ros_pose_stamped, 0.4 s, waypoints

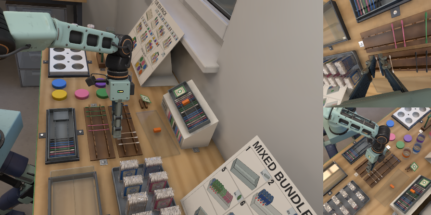R 457 42 63, 8 -32 -94, -25 91 -33, 12. Camera 480 -592 701, 13 77 -63, 98 -2 18
pose: {position: {x: 0.4569, y: 0.0417, z: 0.0629}, orientation: {x: -0.133, y: 0.977, z: -0.166, w: 0.020}}
gripper: {position: 0.0119}

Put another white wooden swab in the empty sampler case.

pose: {position: {x: 0.5017, y: 0.0446, z: 0.0478}, orientation: {x: -0.134, y: 0.976, z: -0.167, w: 0.026}}
